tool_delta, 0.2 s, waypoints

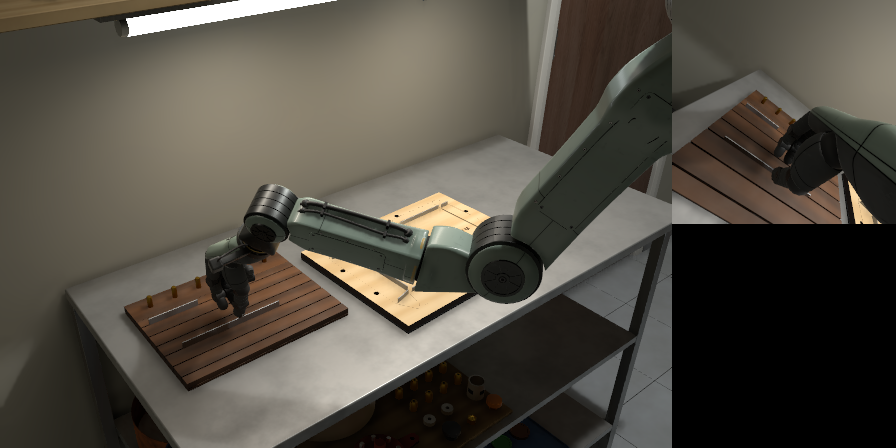R -185 732 980, 1 100 0, -61 0 79, 15, tips 19 39 149, 31 73 150, 8 73 150, -13 49 80. Camera 798, 0 50 86, 100 1 0

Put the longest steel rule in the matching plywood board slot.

R503501509500501500499t500500500i500500500m500500500r500500500
